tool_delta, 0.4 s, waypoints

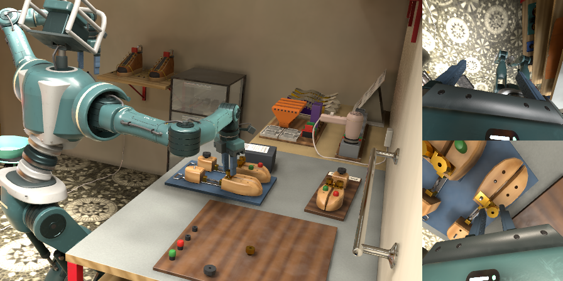R 110 637 1565, 10 99 7, 60 0 -80, 30. L -473 412 2006, 0 100 0, 70 0 -72, 110. Base. Camera 728, 2 32 95, 100 -7 0

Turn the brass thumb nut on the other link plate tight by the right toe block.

R501499498504485443500
